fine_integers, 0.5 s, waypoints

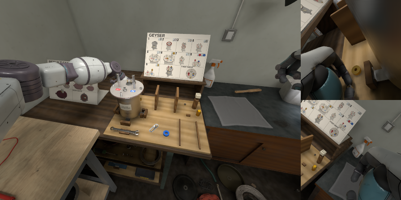R 638 -385 370, 0 1 -100, 98 19 0, 11, tips 24 36 133, 26 80 136, 9 54 93. L 888 274 39, 1 0 -100, -33 95 0, 0, tips 24 -43 132, 27 -71 135, 9 -55 80. Base. Head 11 40. Camera 227 16 581, 75 14 -64, 19 -98 0
63824,-38542,37032,-19912,-24236,-102,1079,2393,3620,13296,2620,8037,13564,870,5440,9297,88806,27403,3869,-5177,30932,13,2,2432,-4260,13244,2745,-7085,13519,870,-5518,7962,0,0,0,1889,6938

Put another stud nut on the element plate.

63731,-38564,37069,-19917,-24240,-109,1120,2382,3613,13296,2618,8041,13559,872,5444,9246,88618,27423,16000,-5181,30937,33,0,2532,-4960,13044,2845,-6384,13219,870,-5618,7862,-4,0,0,1880,6937
